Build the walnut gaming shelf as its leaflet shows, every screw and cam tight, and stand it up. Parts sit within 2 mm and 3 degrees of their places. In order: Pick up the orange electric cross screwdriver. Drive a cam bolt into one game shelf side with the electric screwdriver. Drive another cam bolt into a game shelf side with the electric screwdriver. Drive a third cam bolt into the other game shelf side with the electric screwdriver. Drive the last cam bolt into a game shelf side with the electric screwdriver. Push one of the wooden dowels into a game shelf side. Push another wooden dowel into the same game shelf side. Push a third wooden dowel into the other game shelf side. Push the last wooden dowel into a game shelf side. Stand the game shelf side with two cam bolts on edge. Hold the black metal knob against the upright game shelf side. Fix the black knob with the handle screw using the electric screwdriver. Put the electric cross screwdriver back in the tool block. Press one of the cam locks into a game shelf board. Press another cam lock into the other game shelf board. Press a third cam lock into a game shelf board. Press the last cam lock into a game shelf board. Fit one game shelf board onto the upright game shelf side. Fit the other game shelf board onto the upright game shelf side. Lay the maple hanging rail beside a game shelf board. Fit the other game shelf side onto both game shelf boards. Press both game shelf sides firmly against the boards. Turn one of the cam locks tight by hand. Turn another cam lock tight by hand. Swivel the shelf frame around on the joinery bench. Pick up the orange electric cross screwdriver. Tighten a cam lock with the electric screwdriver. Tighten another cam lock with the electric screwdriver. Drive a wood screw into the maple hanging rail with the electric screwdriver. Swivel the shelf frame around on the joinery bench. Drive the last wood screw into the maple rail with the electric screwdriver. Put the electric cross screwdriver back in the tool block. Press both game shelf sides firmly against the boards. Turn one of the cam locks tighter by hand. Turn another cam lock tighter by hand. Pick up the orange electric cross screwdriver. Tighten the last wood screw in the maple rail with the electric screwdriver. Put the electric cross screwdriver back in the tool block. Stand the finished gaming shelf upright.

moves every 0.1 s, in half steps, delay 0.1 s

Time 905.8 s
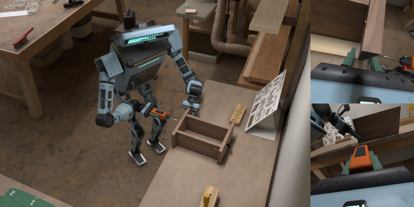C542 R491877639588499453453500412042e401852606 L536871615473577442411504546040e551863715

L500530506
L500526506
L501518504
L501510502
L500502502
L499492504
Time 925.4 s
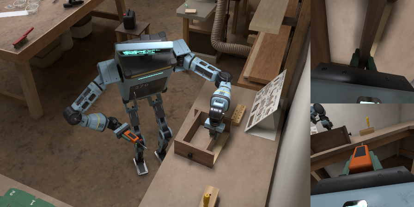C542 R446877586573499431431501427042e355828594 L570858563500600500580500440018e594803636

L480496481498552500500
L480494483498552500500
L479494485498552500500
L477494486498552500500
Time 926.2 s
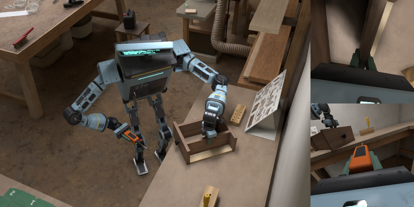C542 R446877586573499431431501427042e354828594 L560858556499600500518500402018e587802629

L473494500498552500500
L473496501498552500500
L475496502498552500500
L476496504498550500500
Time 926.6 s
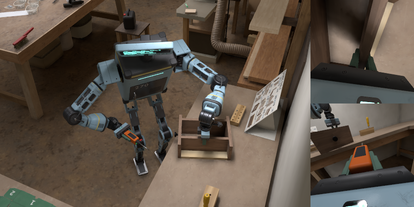C542 R446877586573499432432501427042e354828594 L556858556499600500485500401018e586802627

L478496505498544500500
L489496503498526500500
L498496501498508500500
hold
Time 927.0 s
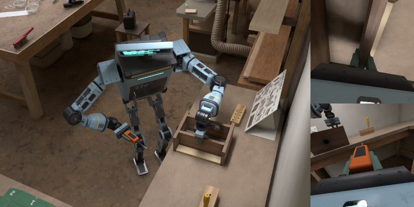C542 R446877586573499431431500427042e354828594 L551858556499600500458500409018e585802626

hold
L500500500500500500500
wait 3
L500500502500500500520
hold
hold
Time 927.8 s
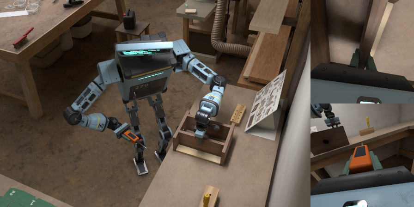C542 R446877586573499432432500427042e354828594 L551858556500600500458500409018e585802626

hold
hold
hold
R513490481505506497500 L502482500
R529482458509514496500 L502460500498500500500
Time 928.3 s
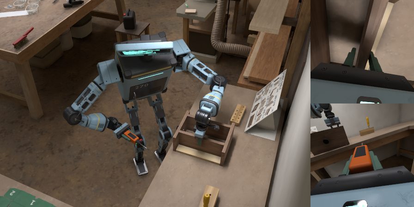C542 R446877585572500431431501428042e355828594 L551858557500600501458500409038e585802626

R549472436516520496500 L502438500
R562464418522526493500e544510464 L500424502
R567456414526528496500e555506454 L498412500
R568452418531528501500 L498406500
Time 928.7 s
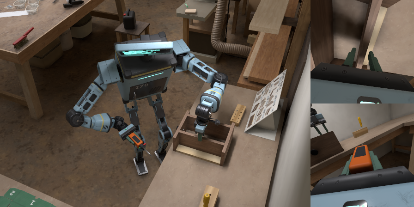C542 R455872572562506421421511439042e360830589 L552846557500600499458499409038e586797626

R563448427533526506500 L500398502
R562446435535522509500 L500392502e491440494
R552442447536520513500 L500396502e488424497
R545440460535518517500e572468450 L500404502e485424501
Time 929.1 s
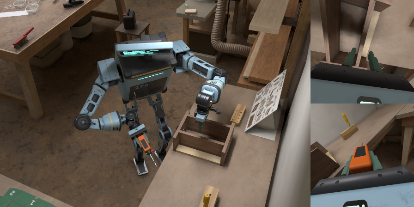C542 R471860554542532415409520462042e378827575 L551821557500600499458499409038e584781625

R539436468536516519500 L500406502
R534434480540516522500 L500414502
R532420487540516522500 L500408500
R528414503546518522500 L500428500e476414515
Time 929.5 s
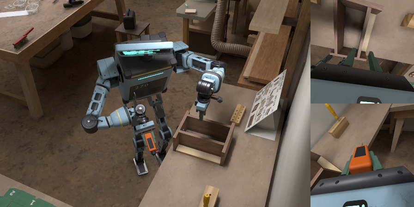C542 R479845547524560424403513480042e396817565 L551800557500600500458500409038e579769624

R523402516550520521500 L500448500e481422518
R519396530551520517500e586416476 L501468502e490466508
R518402537549518512500e560386482
R517402541546516507500e542374490
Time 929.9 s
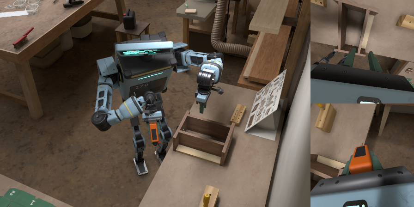C542 R484824551504586450400503498042e414799560 L551791557500600500458500409038e577759626

R515394547547518503500e529372501 L500500500
R514392551545516501500e520380511
R516390551542514496500e512384519 Le500496500
R514412545536512495500e503406521
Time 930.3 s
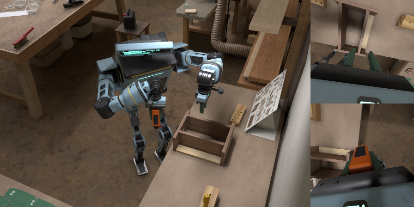C542 R488800561498598482401500510042e419772562 L551790557500600500458500409038e577759627

R509434531526508496500e499428520
R506462516515506498500e501456515
R503484505e499484506
Re498496501
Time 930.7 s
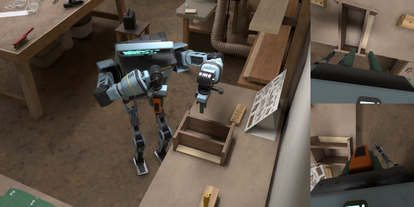C542 R490788567500600499401500516042e419762565 L551791557500600500458500409038e577759626

hold
hold
hold
hold
R500500500502500500500
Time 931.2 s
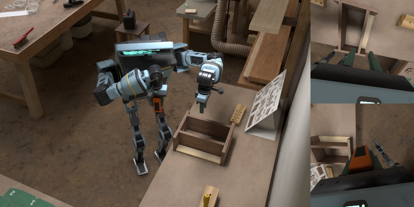C542 R490788567500600499401500516042e419762565 L551791557500600500458500409038e577759626

hold
R500500500
hold
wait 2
B501502505
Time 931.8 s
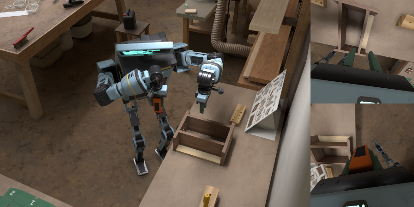C542 R490788567500600500401500516042e419762565 L551791557500600500458500409038e577759626

B503505515
B505508527
B507512538
B508516547
